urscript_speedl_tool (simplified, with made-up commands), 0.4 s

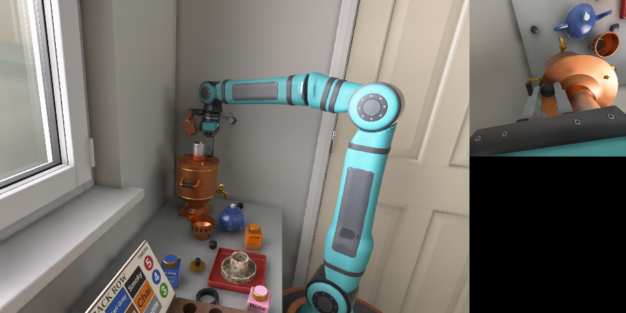R -71 316 1046, 0 100 0, -11 0 -99, 25. Camera 558, 2 30 95, 100 -8 0

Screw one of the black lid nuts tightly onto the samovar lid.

speedl(in_tool([0.000, -0.001, 0.000, 0.00, 0.00, 1.32]), a=5)
rq_move(255)
